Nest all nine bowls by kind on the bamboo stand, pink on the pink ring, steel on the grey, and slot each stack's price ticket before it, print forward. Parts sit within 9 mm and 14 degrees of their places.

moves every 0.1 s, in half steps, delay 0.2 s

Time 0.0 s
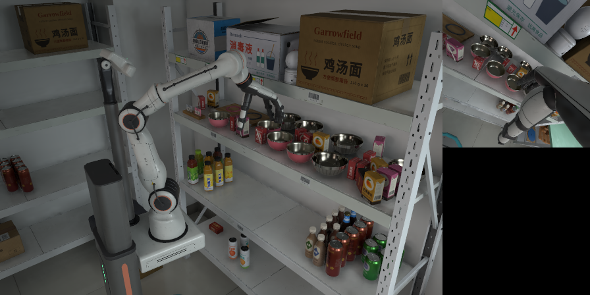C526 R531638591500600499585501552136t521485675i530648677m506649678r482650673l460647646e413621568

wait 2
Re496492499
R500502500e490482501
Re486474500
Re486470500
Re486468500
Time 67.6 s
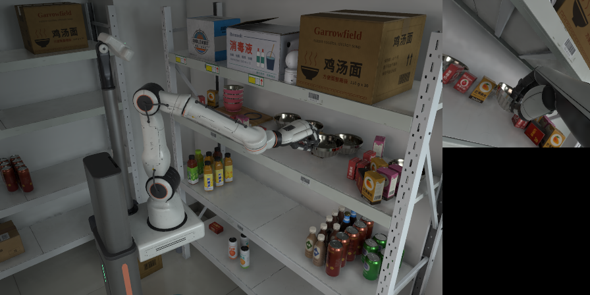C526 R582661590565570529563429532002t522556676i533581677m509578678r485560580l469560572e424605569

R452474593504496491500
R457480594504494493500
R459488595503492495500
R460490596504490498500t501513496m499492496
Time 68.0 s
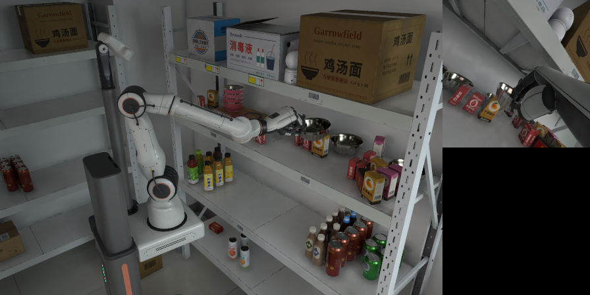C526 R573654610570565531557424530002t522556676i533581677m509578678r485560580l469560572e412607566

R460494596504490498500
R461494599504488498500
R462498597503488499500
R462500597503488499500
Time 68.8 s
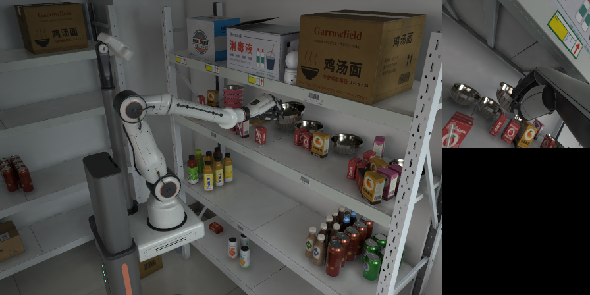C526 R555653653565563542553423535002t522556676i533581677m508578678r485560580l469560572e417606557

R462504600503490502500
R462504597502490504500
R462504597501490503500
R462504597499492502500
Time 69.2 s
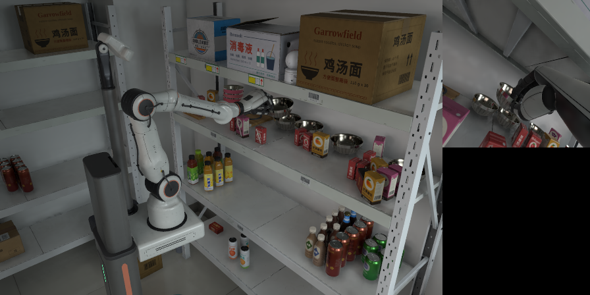C526 R547655675561564547552424538002t522556676i533581677m508578678r485560580l469560572e425605559

R462508597499494502500
R460508596501494503500
R461508594499496504500
R463508595498498503500
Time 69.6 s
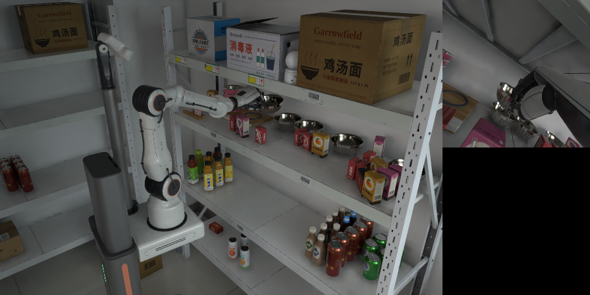C526 R538657696557567548552426542002t522556676i533581677m508578678r485560580l469560572e434604568

R462512597496498502500
R461518594495498504500
R464522587495500504500
R469526575495502504500
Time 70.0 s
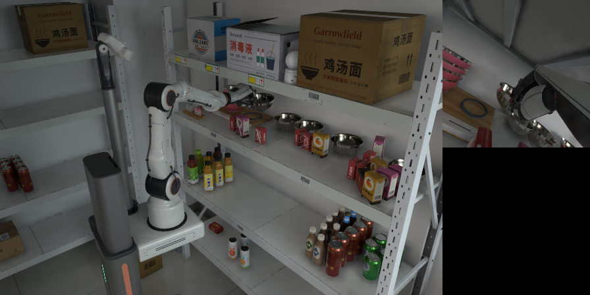C526 R530660718554571546554429546002t522556676i533581677m508578678r485560580l469560572e440605582

R476532558498502503500
R483534539499502502500
R490530522499502502500
R495520511
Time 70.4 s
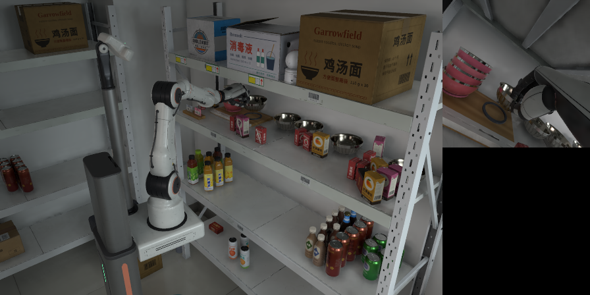C526 R523668733552574542557433548002t522556676i533581677m508578678r485560580l469560572e443608594

R499510502
hold
hold
hold
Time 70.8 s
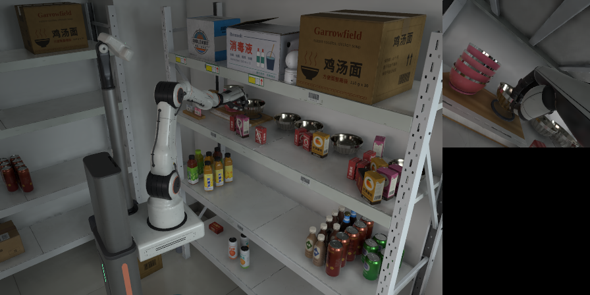C526 R522673736552575541558434548002t522556676i533581677m508578678r485560580l469560572e443609597

R499498497
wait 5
R500496493
hold
hold
R499496497
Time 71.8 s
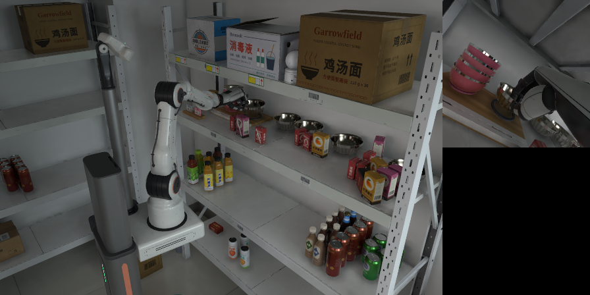C526 R522673736552575541558434548002t522556676i533581677m508578678r485560580l469560572e443609596

hold
hold
R498502499
R498508503499500497500
R498512503
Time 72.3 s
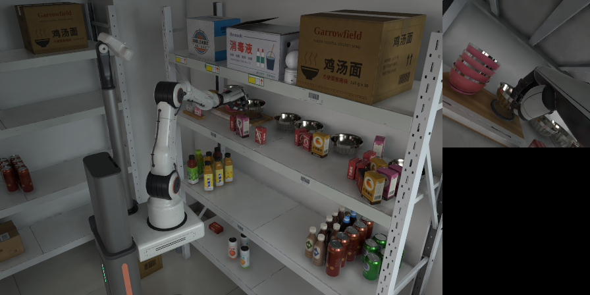C526 R522672736552575541558434548002t522556676i533581677m508578678r485560580l469560572e443609597

R499514502
R498512499
R499510497
R499506497
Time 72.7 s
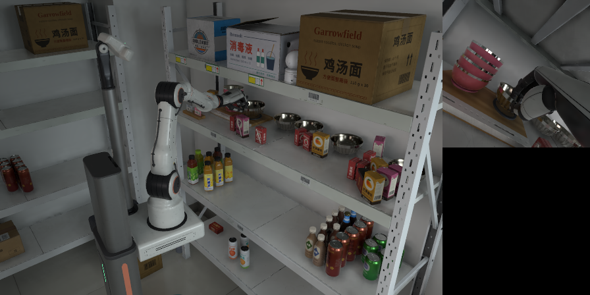C526 R522676737552575541557434548002t522556676i533581677m508578678r485560580l469560572e444610599

R499502497
hold
Rt500513496i499494498m500492496
hold
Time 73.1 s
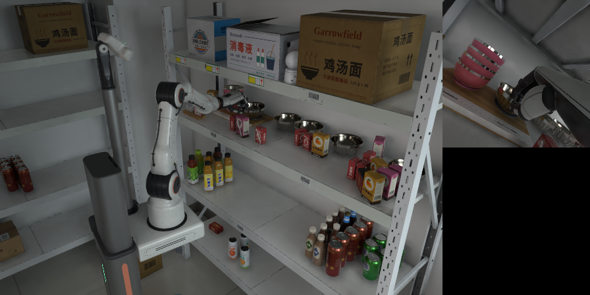C526 R522677737552575541557434548002t522556676i533581677m508578678r485560580l469560572e444610599

hold
R499498497t500506498i499497499m500496498
Rt500500499i500499500m499500500
Rt500499500i500501500m499501500
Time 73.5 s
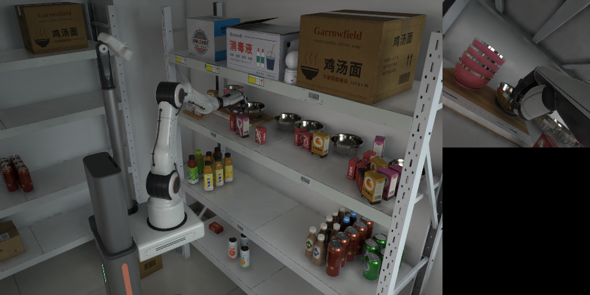C526 R522677737552575541557434548002t521556676i533581677m509578678r485560580l469560572e444610600

Rt500499500i500502500m500502500
R499498494t500498500i500503500m500502500
Rt500497500i500503500m500502500
Rt500490500i500509500m500509500r500500504l501497503
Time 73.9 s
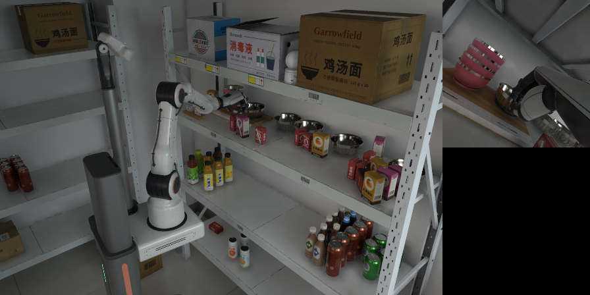C526 R522677737552575541557433548006t521554676i533583678m508580678r485560580l469560572e444610599

Rt500487501i500512501m500513500r500498505l500498504
Ri500508501r501496506l501497508
Rt500494500i500502500r500498508l501499505
Rr500500506
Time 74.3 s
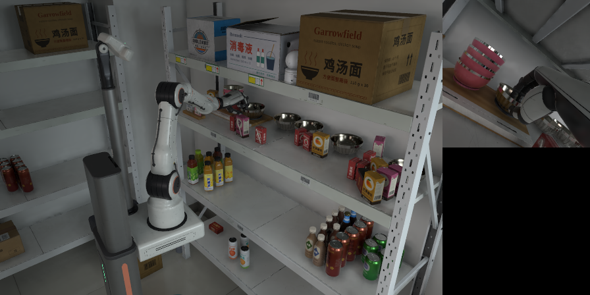C526 R522678737552575541557433548028t521543676i533594678m508591678r486559584l469557576e444610599

Rr500501505l500500502
Rm501500500r500500503l500500502
Rr500500503l500500502
Rl501500502
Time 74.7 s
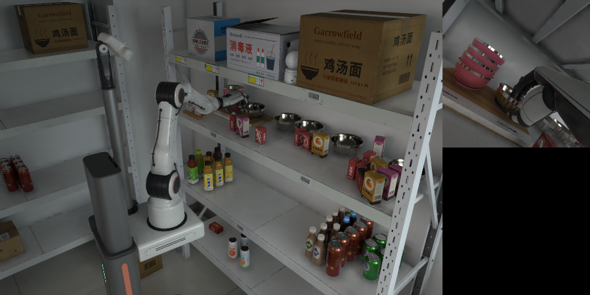C526 R522678737552575541557433548033t521540676i533594678m508594678r486558591l469556581e444610599

Rr500500501
R499488497l501499502
R498470496
R499452490500502500500
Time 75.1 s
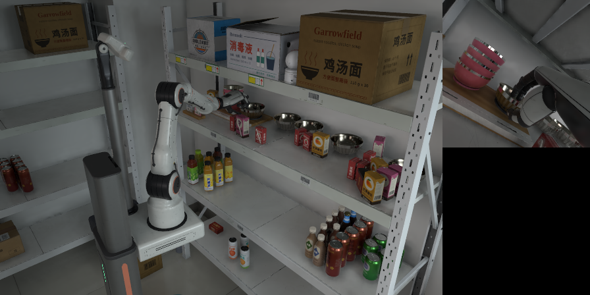C526 R522677737552575541557433548033t521539676i533594678m509594678r486557594l470556584e444610599

R504440479503502499500
R514436464503504499500
R528444447501508498500
R541456431502510497500
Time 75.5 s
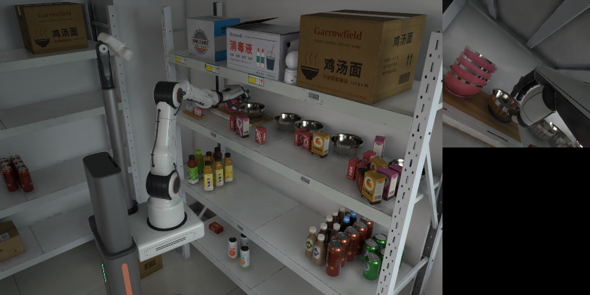C526 R523666733553574541558433546033t521539676i533594678m509594678r486557594l470555585e442608593

R550466421502512497500
R556474415502514497500
R559480412501514498500
R560486410501516498500
